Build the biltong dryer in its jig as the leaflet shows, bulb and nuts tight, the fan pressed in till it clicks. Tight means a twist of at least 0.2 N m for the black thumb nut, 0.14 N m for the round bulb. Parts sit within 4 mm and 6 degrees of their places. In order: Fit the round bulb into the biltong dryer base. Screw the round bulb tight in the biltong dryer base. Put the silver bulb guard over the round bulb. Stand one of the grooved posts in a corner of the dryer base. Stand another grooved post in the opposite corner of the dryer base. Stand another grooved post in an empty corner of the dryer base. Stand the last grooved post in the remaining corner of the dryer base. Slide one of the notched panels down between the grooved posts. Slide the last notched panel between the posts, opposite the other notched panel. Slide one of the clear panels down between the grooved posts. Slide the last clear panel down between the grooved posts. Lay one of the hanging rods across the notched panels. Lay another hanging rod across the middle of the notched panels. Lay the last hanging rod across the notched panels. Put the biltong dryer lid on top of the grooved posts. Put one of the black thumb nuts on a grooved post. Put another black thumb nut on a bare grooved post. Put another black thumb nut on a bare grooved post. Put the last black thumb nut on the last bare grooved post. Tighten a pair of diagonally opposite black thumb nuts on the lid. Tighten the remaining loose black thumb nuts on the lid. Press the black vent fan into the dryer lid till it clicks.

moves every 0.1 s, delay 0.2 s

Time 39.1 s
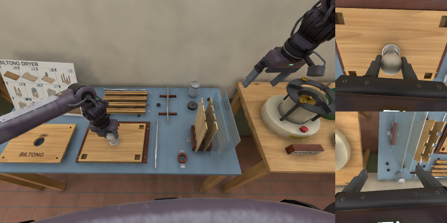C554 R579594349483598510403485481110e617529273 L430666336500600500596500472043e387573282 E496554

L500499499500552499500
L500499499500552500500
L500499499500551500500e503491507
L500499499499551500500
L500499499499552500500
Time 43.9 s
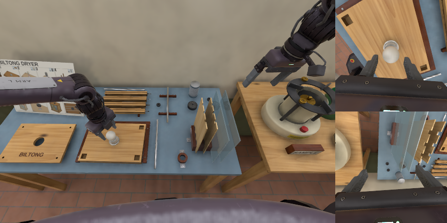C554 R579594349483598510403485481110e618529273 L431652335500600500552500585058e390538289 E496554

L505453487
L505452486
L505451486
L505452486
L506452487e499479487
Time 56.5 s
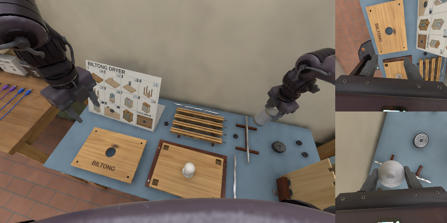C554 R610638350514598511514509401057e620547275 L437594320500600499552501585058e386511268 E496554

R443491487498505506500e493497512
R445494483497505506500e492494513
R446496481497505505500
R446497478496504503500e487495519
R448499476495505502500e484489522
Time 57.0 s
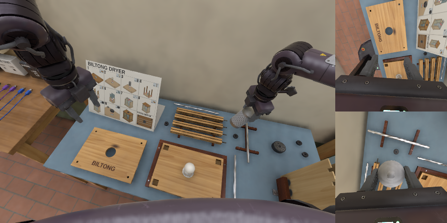C554 R580634343505600507504506400057e617545280 L437595320500600499552501585058e386511268 E496554

R449499474496505501500e481485523
R451499471496505500500e479484523
R453499469495506499500e475486525
R455499467495506497500e468485528
R457500464496506495500e462484529
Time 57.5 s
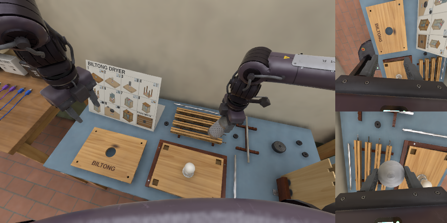C554 R552634329504600498494498400057e607538292 L437594320500600499552501585058e386511268 E496554

R460501462497507493500e456486529
R462500460497507492500e451486527
R465499458498508490500e439480524
R469498458500509487500e431482521
R474496462501508487500e432485513
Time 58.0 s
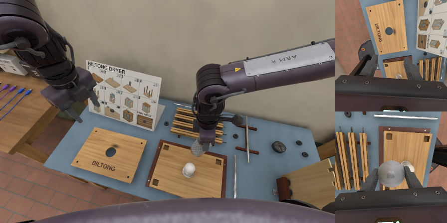C554 R531634308518598491481494402057e581529307 L437594320500600499552501585058e386511268 E496554

R480496468502506489500e441486505
R490497482501504494500e465491500
R498499494
hold
hold
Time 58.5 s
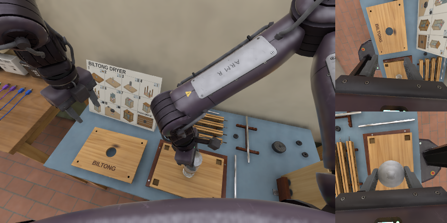C554 R522633296533594490471500404057e558523311 L438595320500600500552500585058e387511269 E496554

hold
hold
R501502500501500499500
R503507501
R503516501
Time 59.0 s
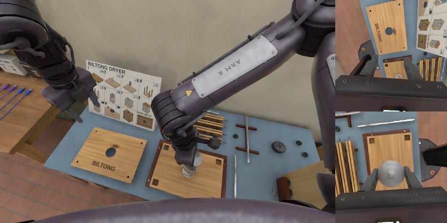C554 R522633296533594490471500404057e557523311 L437595320500600499552501585058e386511269 E496554

R502524500
R501527499
R501527499
R501526499
R500525499e491516503
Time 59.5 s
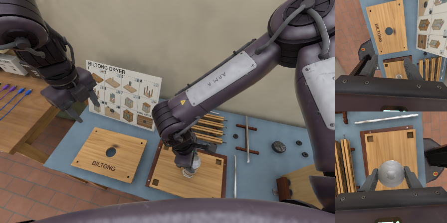C554 R523646296534594490471501404057e553532314 L437595320500600499552501585058e386511268 E496554

R501517499
R501509499
R501506499
R501506499
R501506499
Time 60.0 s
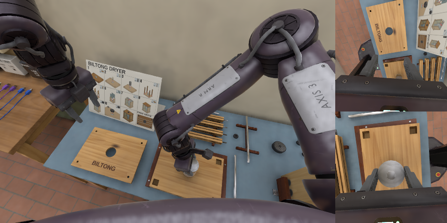C554 R523655296533594491471501404057e551537315 L437595320500600500552500585058e386511268 E496554

R501505499
hold
hold
R500501499500500501515
hold
hold
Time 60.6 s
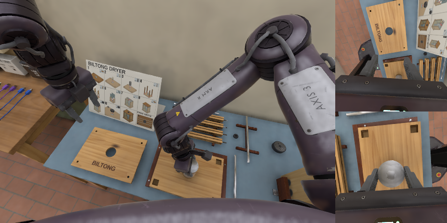C554 R523657296533594491471501404057e550539315 L437595320500600500552500585058e386511269 E496554

hold
hold
hold
hold
R502499499
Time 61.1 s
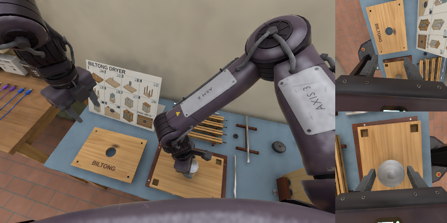C554 R522657296533594490471500404072e550540315 L437595320500600499552501585058e386511268 E496554

hold
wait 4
R502500500
hold
hold
hold
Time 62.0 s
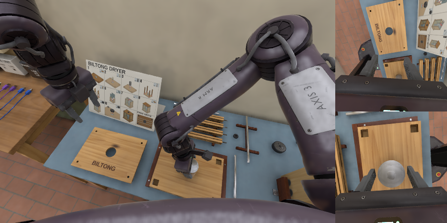C554 R523657296533594490471500404072e551540315 L437595320500600500552500585058e386511268 E496554

R496487500
R492474501
R491468503
R494468505501501502500e508477495
R507476513501503507500e532478494
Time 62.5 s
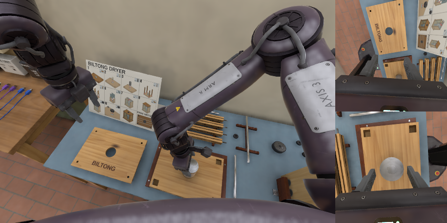C554 R521650297533594491471500404072e551536314 L437595320500600499552501585058e386511268 E496554

R521486521501506512500e558484491
R531495525502507516500e573492485
R535499526502507517500e576497477
R534500527502508517500e578509469
R532499527503508517466e577525461
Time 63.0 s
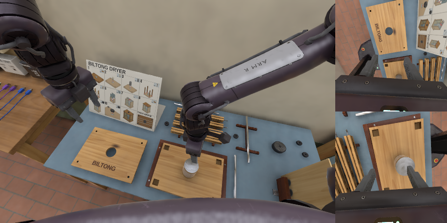C554 R531642309509599491462496408072e582526306 L437595320500600499552501585058e386511268 E496554

R533499527503507517500e572534453
R534500527503508517500e559535450
R534502527502508517500e543532454
R533506526502508517500e528524462
R530513525502508517500
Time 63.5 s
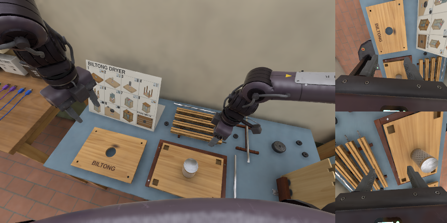C554 R548642324476597497452485414062e616543281 L437595320500600500552500585058e386511269 E496554

R527519524503507517500
R526522523503508517500
R527524523503508517500
R527524523503508517500
R527524523503508517500
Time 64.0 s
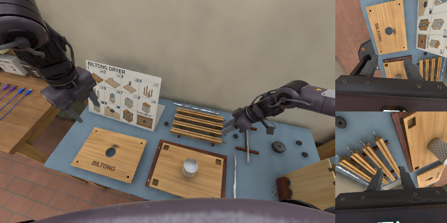C554 R565652338446584507446472420038e621551272 L437595321500600500552501585058e386511269 E496554

R526524523503508517500
R525523523502508516500
R523521521502507515500
R519518517505503513500
R510511509519490504500
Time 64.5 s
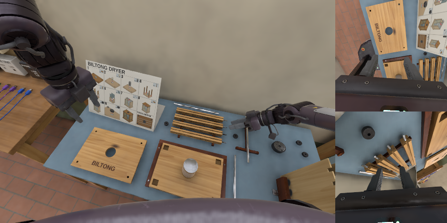C554 R580666350425563520446459426038e616565277 L437595320500600500552501585058e386511268 E496554

R500503502534477494500
R497498499542471489500
R498498499543469488500
R498499500543469488500
R498499500543469488500
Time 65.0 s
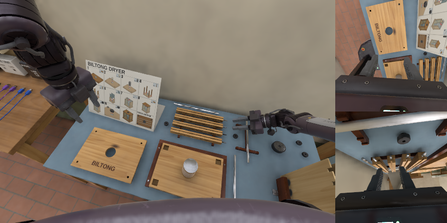C554 R583669353421557523477507403038e614570280 L437595320500600500552501585058e386511268 E496554

R498499499543469488500
R499499499542469488500
R499498499542470488500
R499498499543469489500e497504502
R499499498543469489500
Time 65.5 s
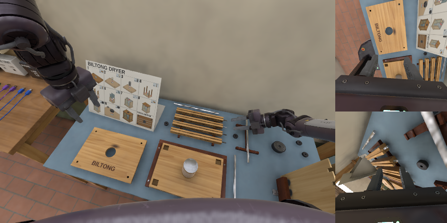C554 R583669353422558523543577452038e611570283 L437595320500600499552501585058e386511268 E496554

R499499498543469488500e499501501
R499499499543469488500e500501500
R499498499542469489500
R499499499542469488500e498502501
R499499499543469488500
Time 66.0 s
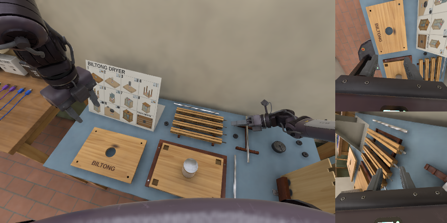C554 R583668353421557523561569539038e611570283 L437594320500600499552501585058e386511268 E496554

R499498498543469488500e499501501
R499499498540471489500e500501500
R499498499525482493500
hold
R499498499501499500500
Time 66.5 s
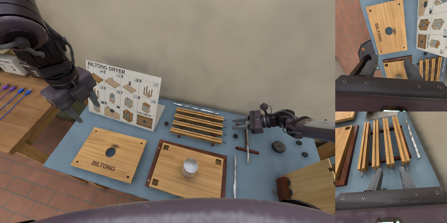C554 R583668353421557523530502595038e611570283 L437594320500600499552501585058e386511268 E496554

R499499499
hold
R497500499
R489505501
R481511503
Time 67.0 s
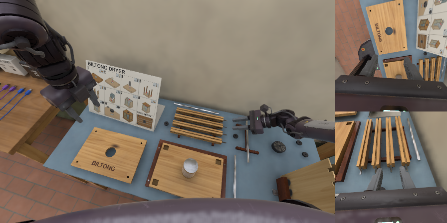C554 R583669353421557523528500596038e611570284 L437594320500600499552501585058e386511268 E496554

R478513505
R480512504
R483511503
R484510503
R485509503
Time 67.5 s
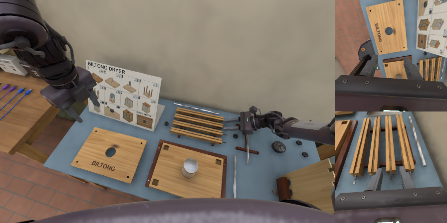C554 R573676355421557523527500596038e606576287 L437594320500600499552501585058e386511268 E496554

R486508502
R491504501
hold
R500499499
R499499499500500500462
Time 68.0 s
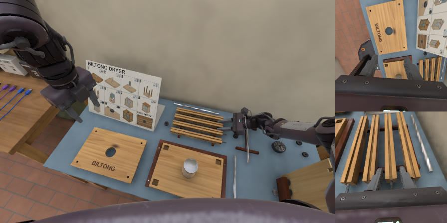C554 R568679357421557523528500596038e603579288 L437594320500600499552501585058e386511268 E496554

R499499499
hold
hold
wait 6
R498498499
hold
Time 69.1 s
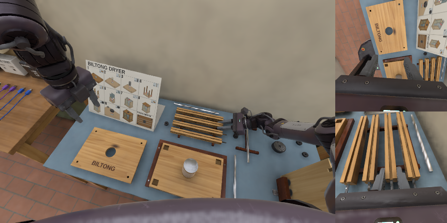C554 R567679357421557523528500596024e602579288 L437594320500600499552501585058e386511268 E496554

hold
hold
R499487499
R499475499e514475499
R499469499501499499500e517469496
R498468497502497497500e516468495
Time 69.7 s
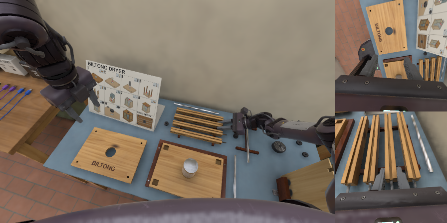C554 R567676357422558523528500596024e606573288 L437594320500600499552501585058e386511268 E496554

R496464497504494493500e515461494
R494460496506491489500e515460491
R493457495507489487500e514464488
R493457494507489487500e511471485
R494457495507489488500e509480485
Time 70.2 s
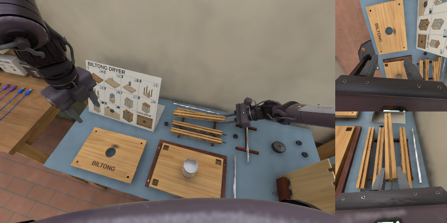C554 R565657356428566520517489598024e615552282 L437595320500600499552501585058e386511268 E496554

R494458495506489488500e509486487
R494458496507489487500e505490489
R494456497507489487500e504490492
R494456497507490487500
R494457497507490488500
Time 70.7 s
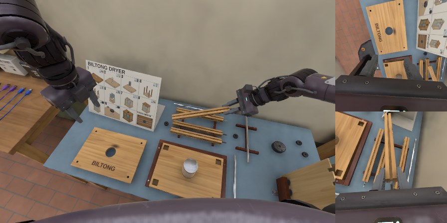C554 R562634354443580516492475597024e620544274 L437594320500600499552501585058e386511268 E496554

R493459496507490488500
R491462495507490487500
R486466494507489487500
R482471493507489487500
R478478490507490487500
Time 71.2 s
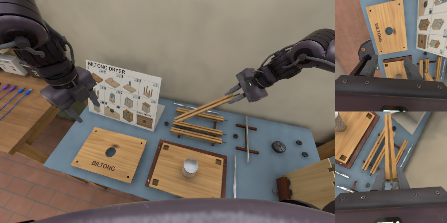C554 R559615352459589518469468590024e620538272 L437594320500600499552501585058e386511269 E496554

R474484488507490488500
R469490486507490488500e483480518
R465494485507490488500e478478522
R463497484507490488500e473478525
R462499483507489488500
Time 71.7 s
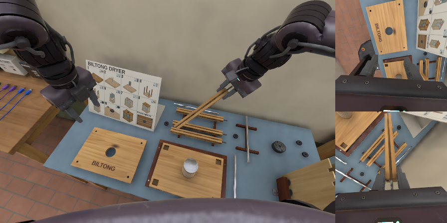C554 R545604346480595524442468575024e612526281 L437595320500600499552501585058e386511269 E496554

R462499482507489488500e460474526
R462499482507490488500e450472526
R462499483507490487500
R462500483507489487500
R463502484507489488500
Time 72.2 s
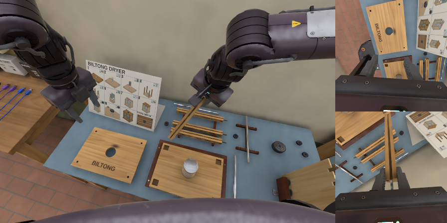C554 R526604338496594534424475560024e595514292 L437595320500600499552501585058e386511268 E496554

R464504484507490488500e432483511
R466509485507490488500e425484503
R468514486507489487500e423488496
R472517487506490489500e429496492
R478517489505492491500
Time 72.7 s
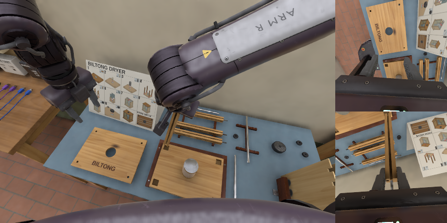C554 R506606330511588547409489541024e559504300 L437595320500600499552501585058e386511268 E496554

R489511494503495495500
hold
R502500499
hold
R501499498
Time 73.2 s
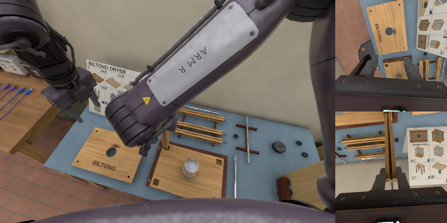C554 R497613327517582555404500529024e537505299 L438595321500600499552500585058e387511269 E496554

R502501498501501500500
R504503498
R504505499
R503505499
R502505499
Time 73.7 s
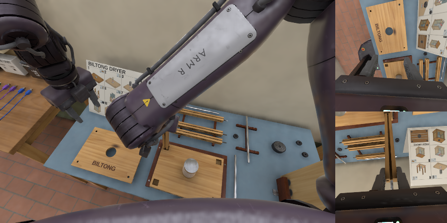C554 R497614326517582555404500530024e536505299 L437595320500600500552500585058e387511269 E496554

R501505499
R501505499
R501505499
R501503499
hold
